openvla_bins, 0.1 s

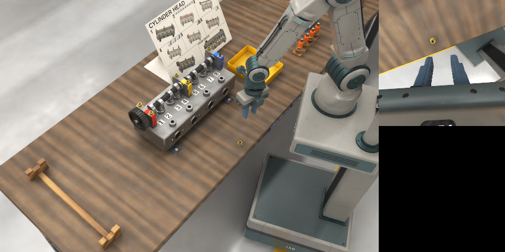R 220 -50 1473, 1 60 80, 84 -43 32, 29. Base. Camera 1312, 0 -61 -80

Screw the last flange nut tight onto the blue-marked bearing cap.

125 138 135 128 114 109 68 128 128 128
